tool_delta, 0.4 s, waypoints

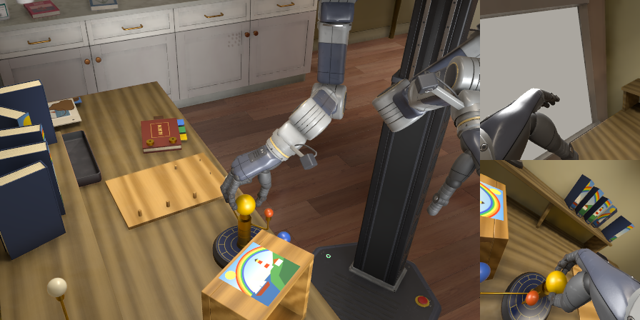R 17 691 813, -12 99 -3, -97 -12 -20, 39, tips 15 18 125, 24 72 125, 6 72 125, -10 42 56, -22 42 51. L 318 458 496, -34 85 -40, -28 31 91, 96, tips 15 12 123, 21 -106 124, 4 -106 125, -13 -107 122, -28 -104 102. Base. Camera 847, 0 58 82, 100 -1 0

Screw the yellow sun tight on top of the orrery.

R501500500500500498508t500495500i500504500m500505500r501499501l501499501 L500500500499500500500 B500500500
